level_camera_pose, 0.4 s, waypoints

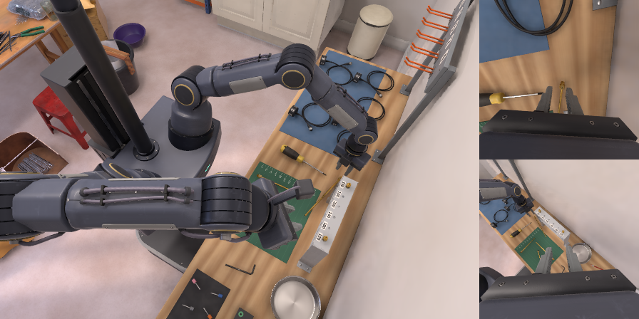R 95 569 185, 53 83 17, 31 0 -95, 27. L 368 979 504, -3 100 -9, 70 -4 -71, 27. Base. Camera 1036, -1 87 49, 100 1 0
R524642296553583517531500405027 L592745376497600491570496429027 B500500500

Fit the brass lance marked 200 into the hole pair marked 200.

L593755374497600491570496429023
